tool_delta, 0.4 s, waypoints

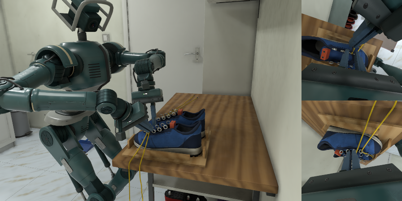R -18 317 775, 57 64 51, -81 54 24, 4. L -11 309 810, 9 94 -32, -97 16 21, 18. Base. Camera 435, -1 27 96, 100 3 0

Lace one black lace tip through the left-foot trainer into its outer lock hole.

R500500500500500500496 L501500501500500500482 B500500500
